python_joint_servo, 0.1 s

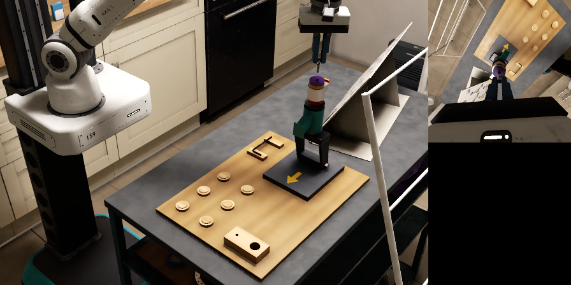R joints -29 43 52 0 85 -101, 646 329 364, -1 -1 -100, -76 -65 1, 9. Torso joints 568. Base. Camera 1266 -724 969, -55 60 -58, 74 67 -2
arm.servo_j([-0.512, 0.757, 0.904, -0.004, 1.492, -1.769])
arm.gripper.move(0.009)
torso.move(0.568)
base.move(0.000, 0.000, 0.000)

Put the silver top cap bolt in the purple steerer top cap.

arm.servo_j([-0.512, 0.757, 0.912, -0.004, 1.483, -1.768])
arm.gripper.move(0.000)
